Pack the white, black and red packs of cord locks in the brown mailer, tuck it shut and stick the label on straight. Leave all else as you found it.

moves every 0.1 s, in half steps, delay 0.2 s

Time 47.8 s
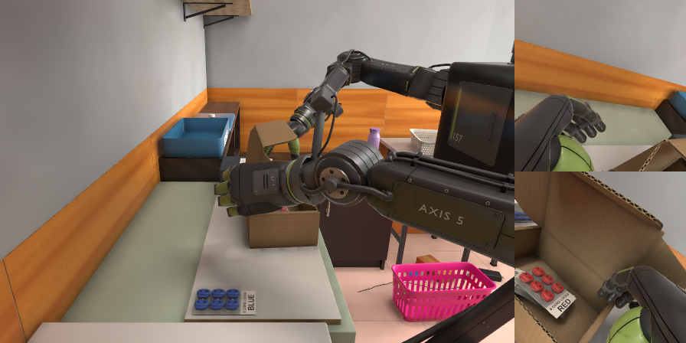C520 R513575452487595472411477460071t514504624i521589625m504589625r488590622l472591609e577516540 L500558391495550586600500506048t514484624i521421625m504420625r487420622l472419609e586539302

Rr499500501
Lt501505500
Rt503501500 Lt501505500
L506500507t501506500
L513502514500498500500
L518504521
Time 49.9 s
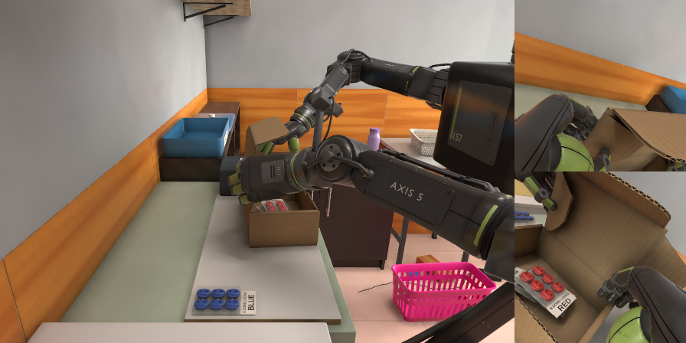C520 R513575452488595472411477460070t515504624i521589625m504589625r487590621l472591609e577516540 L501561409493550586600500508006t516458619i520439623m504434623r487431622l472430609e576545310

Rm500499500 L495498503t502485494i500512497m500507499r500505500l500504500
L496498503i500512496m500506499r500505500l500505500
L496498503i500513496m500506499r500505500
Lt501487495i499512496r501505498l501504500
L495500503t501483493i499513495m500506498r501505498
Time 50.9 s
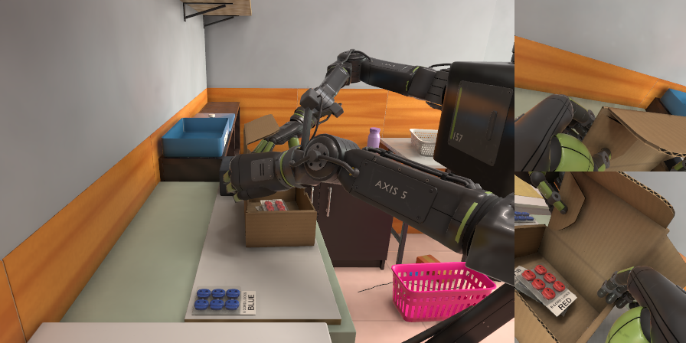C520 R513575451487595472411477460069t516505624i521589625m504589626r487590621l472591609e577516540 L497560410493550586600500508002t516459621i520442625m504441624r488440621l472440609e574544311

Rt500500501
Rm501499500
hold
L503502504t500490496i500508497m500504498r500501500l500501500
Rt499498500i500499501 L506502501t500499500i500501500m500501500r500500501l499500500
Rt499503500i500497501m499499501 L508500498t500502500i500498500m500498500r500498500l500498500
Rt499508500i500495500m499497500 L510500498t500504500i500496500m500496500r500496499l500497500
Rt500514500i500492500m499496500r500499500 L509498494t500501500i500499500m500499500r500499499l500499500
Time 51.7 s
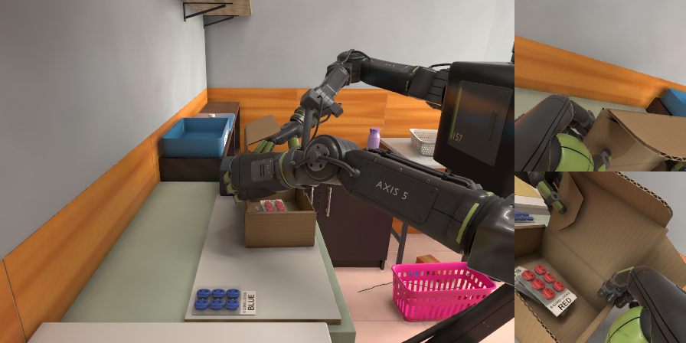C520 R513575451487595472411477460070t516504625i521589626m505589625r488590622l472591609e577516540 L498561409493550586600500508004t515460622i521441625m504440625r487439622l472439610e574544311

R504510501t500513499 L510496488t500502500i500498500m500498500r500498500l500498500
Rt501507499i500499500m500497500 L512496479t500517502i500486500m500487500r500486500l501484499
Rt501500500i500503500m500498500r500499500 L514494469t500521502i500483500m500485500r500484499e524484477
Rt501496500i500504500m499499500 L515492462t500521502m500487500r500489499e527480474
Rt501494500i500504500 L515492462t500508501i500497500m500497500r500498500
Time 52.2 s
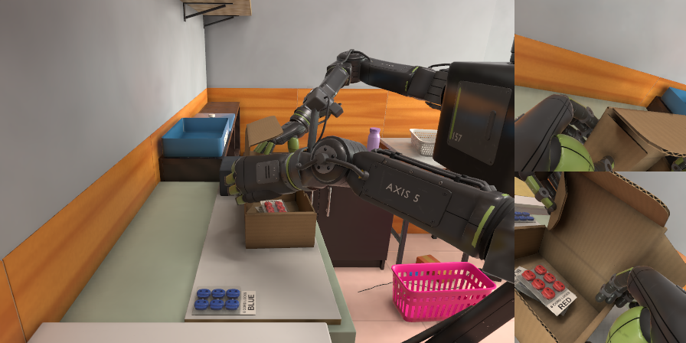C520 R513576452488595472411477460055t514516625i521582626m505589625r488591621l472591609e577516540 L500560406493550586600500508028t515472623i521430625m504429625r487428622l472428610e577544309

R503504504501494496500t501494500i500503500m499500500 L512492461t500503500i500498500m500498500r500499500l500496500
R502494508501482494500t501495500i500503500r500499501 L510490459i500499500
R501476514499480494500t501494500i500503500 L510490459494502501500t500509500i500489500m500489500r500489500l500489500
R504454520497490496500 L514494460484504503500t500510500r500489500
R506454529491500496500t500504500i500491500m500495500r500495500l500494501e531472514 L519500472475506507500
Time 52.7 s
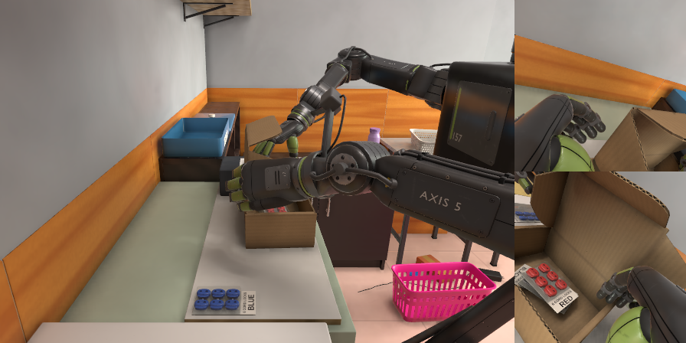C520 R514575452492596472414479453065t515508625i521587626m504589625r488590621l472591609e577514540 L503559395493550586600500508051t515486624i521420625m504420625r487420621l473417609e585540302

R509476537482508491500t500507500e535502523 L521508492471506508500l500499500
R497492547477512486500t500503500i500497500m500495500r500495500l500495500e537536533 L522516510469506506500l500499500
R483500557474512483500t500503500i500498500m500495500r500495500l500496500 L526522517467506507500
R470500561472514483500t500503500m500495500r500495500 L526524517467506507500
R464496556473514485500 L528522517469506506500
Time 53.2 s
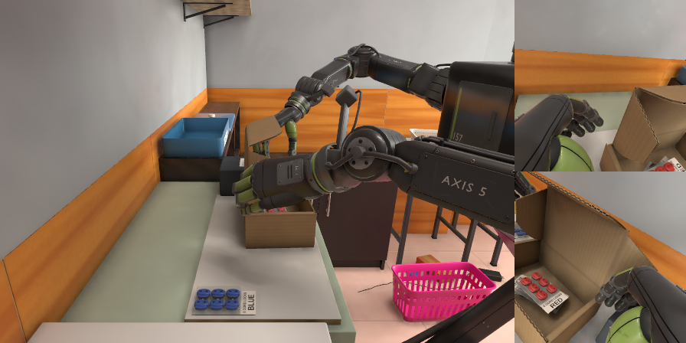C520 R513568463499590456410480460056t515511625i521581626m504583625r488583622l473584609e587515547 L509563391493572569600508501069t515496624i521411625m504411625r487410621l473409608e587536300

R460492547475512487500t500501500m500499500 L526518515469508506500
R453490538474512485500t500507499i500496499m500498499e494542501 L521516514467508507500
R446486525472514483500t500501500i501500500m501500500e478544490 L515512513467508507500e471488518
R439482512470516484500m500501500e469540486 L510508510467506507500e469486520
R433476499470516484500i500502500m500501500e458530476 L508502509467506509500e469482520
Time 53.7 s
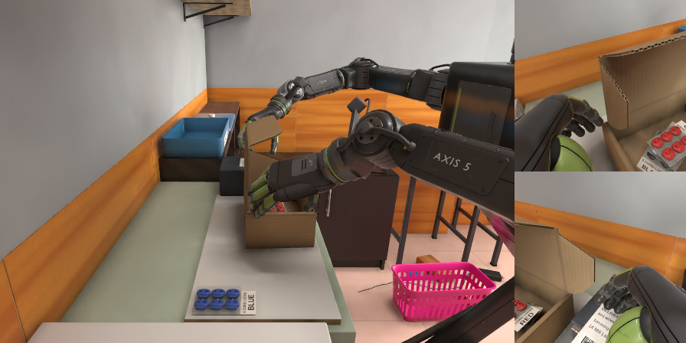C520 R502566474504578437404485475047t515516624i521577625m504579625r488580622l473582610e589523549 L514568394492587548599513493069t515496624i521411625m504411625r487410621l473408608e583535303

R430476486472514483500t500499500e448530466 L508504509467508507500e466486525
R429472473473514485500e443532459 L507502507475506505500
R430470465473516485500e446526456 L504498501488502502500
R448476455479512488500e455512460
R481486445489506494500e470498473 L502498498500500500500
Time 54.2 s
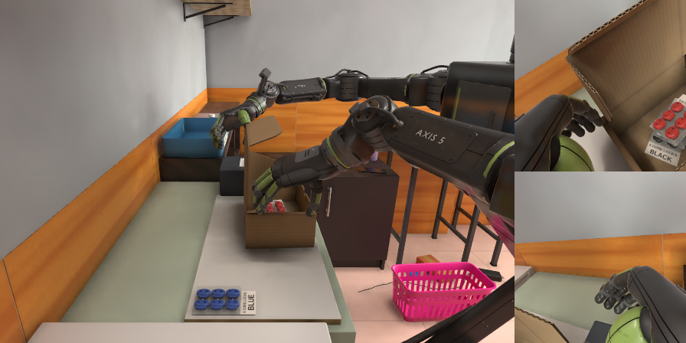C520 R483559471505557418401496491050t515514625i521579625m504580625r488580622l473582610e577532542 L515570396488596524597516483069t515496624i521411625m504411625r487410621l473408608e575532308

R501492453496504499500
R505496476
hold
hold
hold
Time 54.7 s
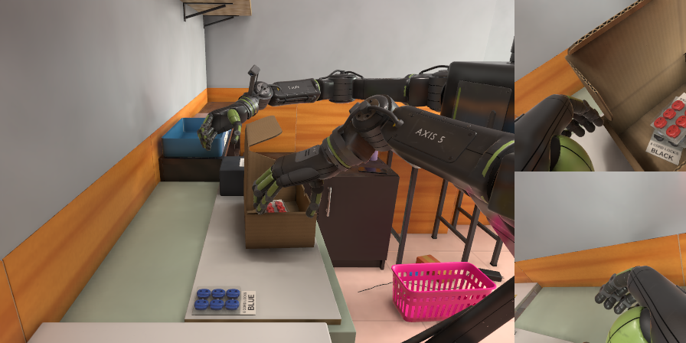C520 R478556461504550413400500496050t515514625i521579625m504580625r488580622l473582610e570533536 L515570395488597523597516483069t515496624i521411625m504411625r487410621l473408608e575532308

hold
L504514509500494500500
L506528517500488502500
L506532517500484502500
L504524509500484500500
L503512505
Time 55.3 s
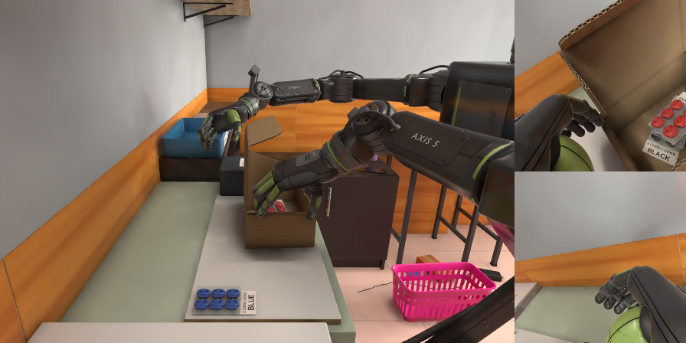C520 R478557461504550413400500496050t515514625i521579625m504580625r488580622l473582610e570533536 L515573397487596523598516487070t515496624i521411625m504411625r487410621l473408608e573534310

R502498498 L504510499498496498500
hold
hold
R519500504 Li500501501
R538500509500498500500
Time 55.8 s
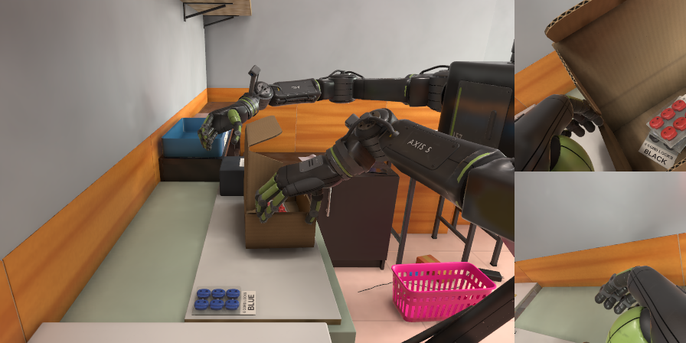C520 R478557461504550413400500496050t515514625i521579625m504580625r488580622l473582610e570533536 L516575398483596521598518495070t515496624i521410625m504411625r487410621l473408608e571536312

R540500508
R533500503
R526500499
R522500498
R522500496
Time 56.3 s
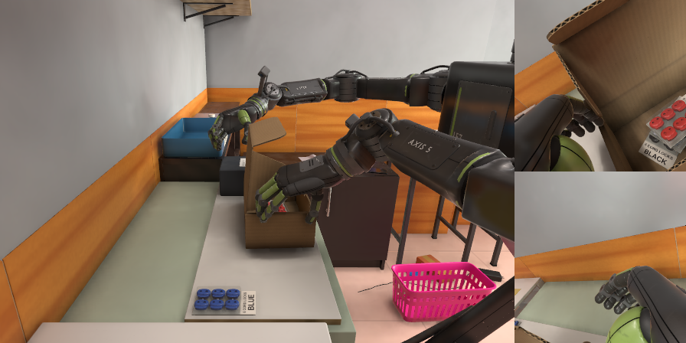C520 R486557462504550414400500495049t515515625i521579625m504580625r488580622l473582610e575532540 L516575398483596521598518495070t515496624i521411626m504411625r487410621l473408608e571536312

R524502495t500498500
R523502493 Lt501500500
R521502492
R521502492t501497500 Lt502500500
R520502490t501496500 Lt503500500
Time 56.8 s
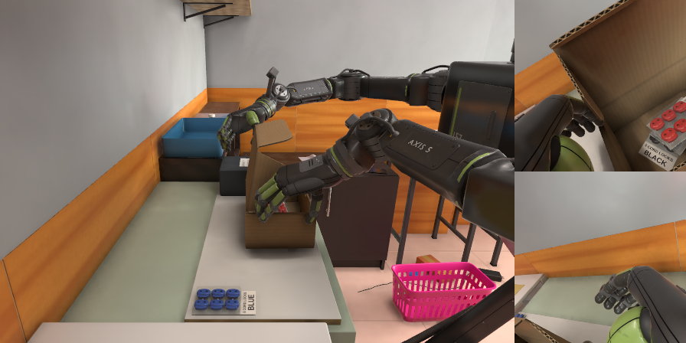C520 R491558462504550413400500495048t514516624i521579625m504580625r488580622l473582610e579532543 L515575398483596521598518495070t514496624i521411626m504411625r487410621l473408608e571536312

R520500490
R520500488t501495500 Li499500499
Lt503499501
R505498497t501494500 Lt504499501
Li499501500
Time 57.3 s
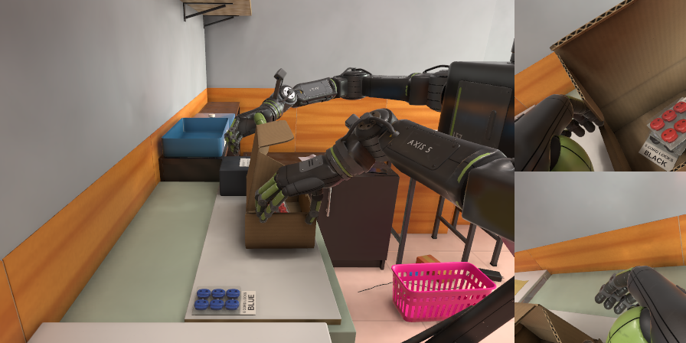C520 R496559459504550414400500495048t515516624i521579625m504580625r488580622l473582610e582531545 L515575398483596521598518495070t513496624i521410625m504411625r487410621l473408608e571536312

Rt501494500
Lt505500500i499501501
Li499502501
hold
Rt501495501
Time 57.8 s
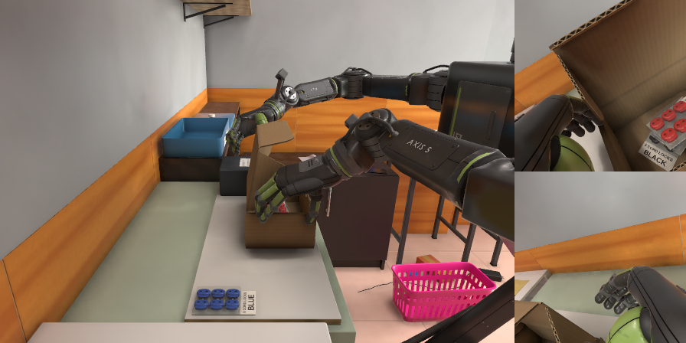C520 R497558459504550414400500495050t515514624i521579625m504580625r488580622l473582610e582531545 L515575398484596521598518494070t514496624i521410625m504411625r487410621l473408608e571536312

R505500495 Lt506499500
R514500489500502500500
R522502485500504500500t501496500e505478505
R521500482500504500500
R516500478t501497500 Li498502500
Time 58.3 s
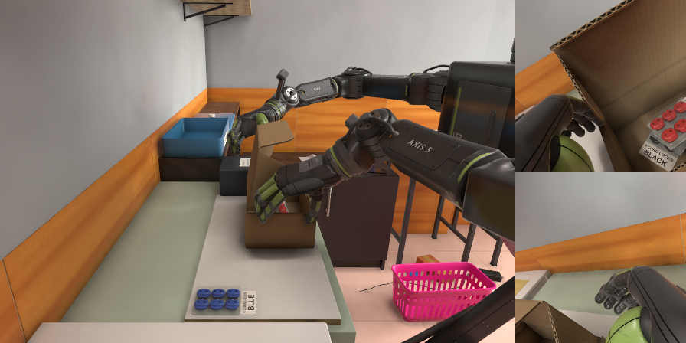C520 R498559458504550413400500496051t515513625i521579625m504580625r488580622l473582610e583528546 L515575398483596521598518494070t514496624i521411625m504411625r487410621l473408608e571536312

R513502475500502500500t501498500
R509504474
R503502473t501499500 Lt507499501i498502501
R501502473t500501500i500499500r500498500l500498500
R501502473t500511499i500495499m500498500
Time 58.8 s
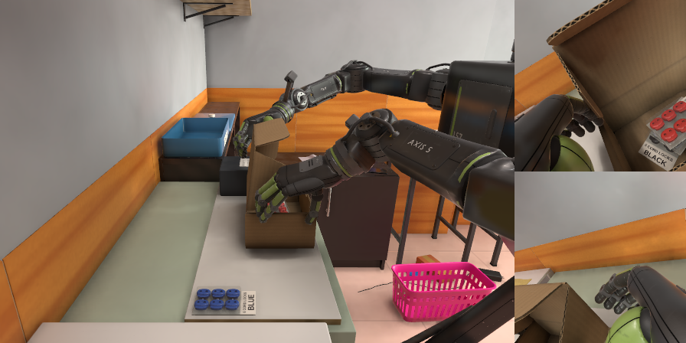C520 R502560452502550413400500498053t515511624i521579625m504580625r488580622l473582610e581524544 L515575398483596521598518494070t514496624i521410625m504411625r487410621l473408608e571536312

R499502474t501520498i500490499m500496500r500495500l500495500 Lt504501500i499500500
R496500472t502531494i500485498m500492499 Lt501496500i500501500m500501500
R494500473t502532492i500483497m500490498 Lt500491500i500504500m500502500
R496500472t503525491i500482496m500488498r500496499l500497500e476464474 Lt500487500i500506500m500503500
R497500476t501512496i500485497m500490499l500491500e478462474 Lt501490500i500505500
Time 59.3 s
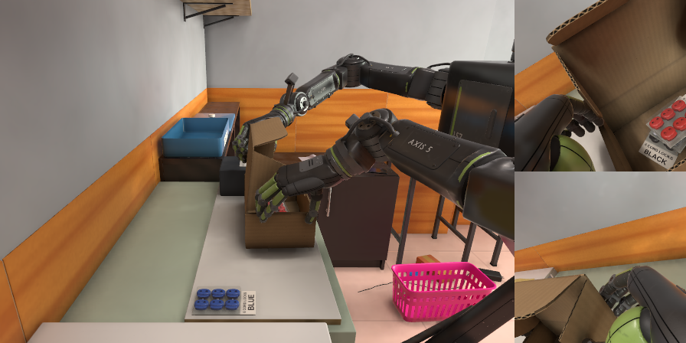C520 R501560446502550413400500498026t515532622i521571624m504575624r488576621l473577609e575517540 L515575398483596521598518494069t515495625i521410626m504411625r487410621l473408608e571536312

R496500482t500502500i499490498m500492499l500491500e483472479 Lt501497500m499500500
R497498486t500505499i499489498m500493499r500498500l500493500 Lt502502500i500503500m500499500
R498500488t500507498r500498500e491506496 Lt502504500i500502500m500498500
R496502491t501512496i500489497m500494499r500498500l500497500e494522501 Lt502505500i500501500
R496504493t501513495i500489497m500494499r500498500l500495500e496524503 Lt502505500
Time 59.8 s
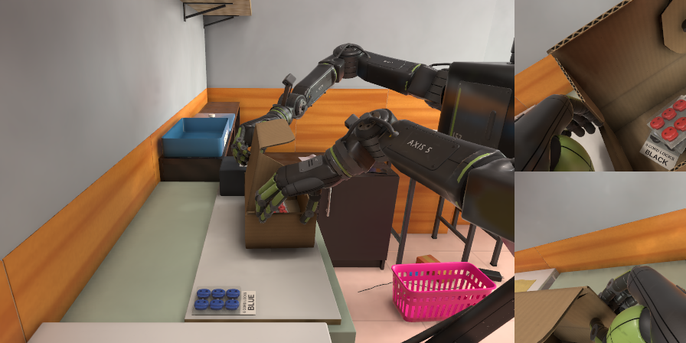C520 R499560442502550413400500498005t516543619i520560623m504564623r488572621l473568610e572511535 L515575398483596521598519495060t513487625i521411625m504413625r487410621l473408608e571536312

R496502493i500488497m501493499r500498500l500495500 Lt502505500m500499500
R498502492t501512496 Li501501500
R496504491t501514494i499487496m500493498r500498500l500497500
R492504491t501516493i499486495l500497500 Lt502503500i501501501
R492504491m500493498r500498500 L502508502
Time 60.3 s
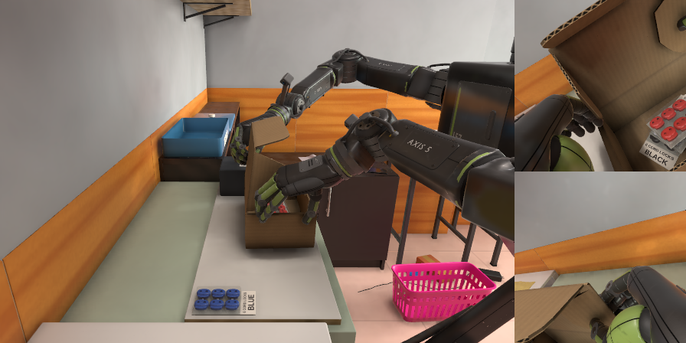C520 R497560442501550413400500498002t516543620i521559624m504561624r488569621l473561610e572516536 L515575398483596521598518495065t513491625i520411625m504412625r487410621l473408608e571536312

hold
Li501501500
Rt500517492i500485494m501493497r500498500l500499500
hold
hold
R507504493t500510496i499491497m500495498
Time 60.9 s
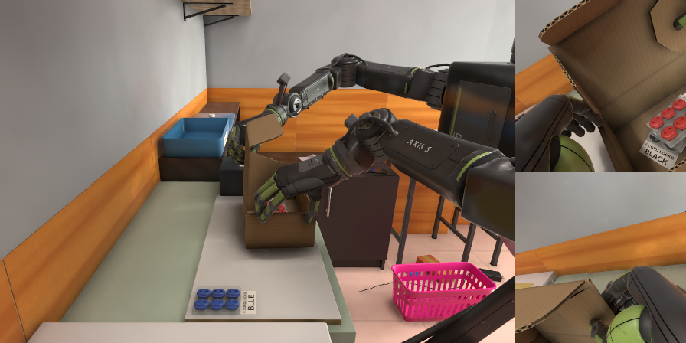C520 R496560442501550413400500498001t516543620i521558624m504560624r488565620l473558610e571519536 L515575398483596521598518495067t514493625i520411625m504411625r487410621l473408608e571536312

R509504494t500502500i499498500m500499500r500501500
R510504498t500498500i500502500m500502500r500503500l500502500
R510502500t500499500i500500499m500500499r500502500
R510500508t500498500i500502500m500501500r500503500l500503500 Lt501501500
R510496520t500497500i500503500m500503500r500504500l500505500
R513494532t500482502i500514500m500510499r500512501l500518500
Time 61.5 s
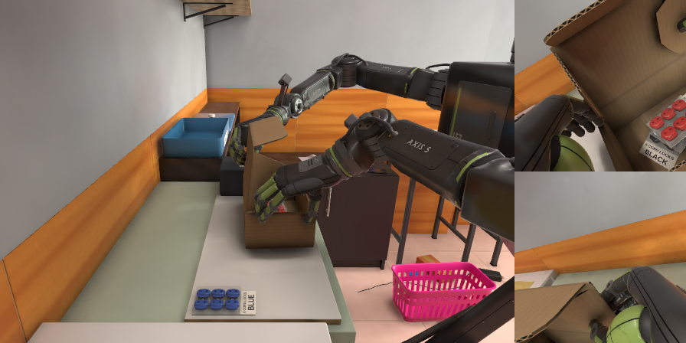C520 R497560443502550413400500498007t516541621i521561624m504563625r488567620l473559610e573520538 L515575398483596521598518495067t514494625i521411625m504411625r487410621l473408608e571536312

R512492540t500477503i500516500m500511499r500510501l499516500
R510492541t500479502i500513500m500513499r500504501l500512499
R508490541t499491501i500503500m499509500r500501500l500505499
R503482546502500500500t499496501i500501501m500504501r500502500l500505500
R500470549508498498500t500497501i500502501m500501501r500504500l500505500
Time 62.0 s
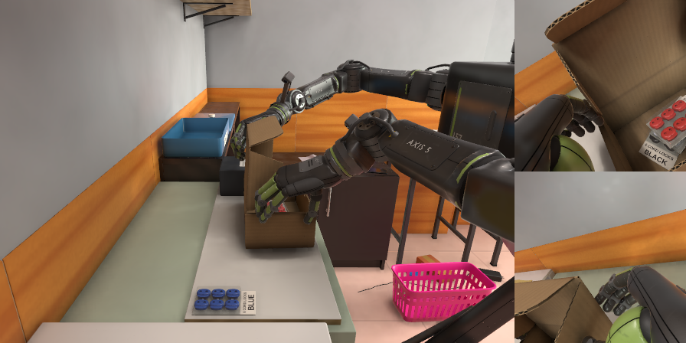C520 R499559451502550413400500498045t516518624i521578625m504577624r488578622l472577609e579525543 L515575398483596521598518495068t515494625i522410625m504411625r487410621l473408608e571536312

R497444525520496498500t500498500i500502500
R494420493531496500500e482432483
R494416471538498498500
R495424466540498498500
R497438466538498498500
